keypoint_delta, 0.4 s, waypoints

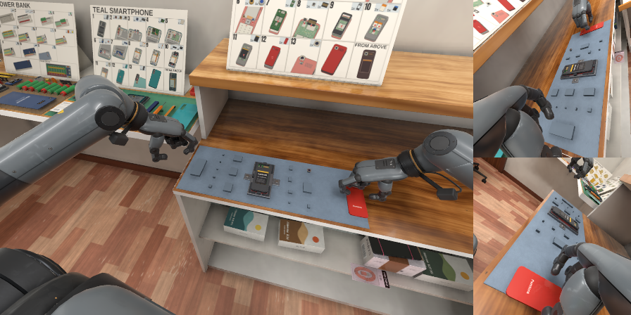R 339 487 336, 0 100 0, -93 0 37, 29, tips 17 15 108, 27 78 109, 6 44 75, -13 40 67. L -165 397 402, -1 100 0, -86 -1 -52, 25, tips 17 -18 108, 27 -75 109, 6 -44 75, -13 -40 67. Base. Camera 505, 0 71 70, 100 0 0

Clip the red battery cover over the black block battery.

R499518500505499498497500501t500500500i500500500m500500500r500500500 L500500500t500500500i500500500m500500500r500500500 B500500500
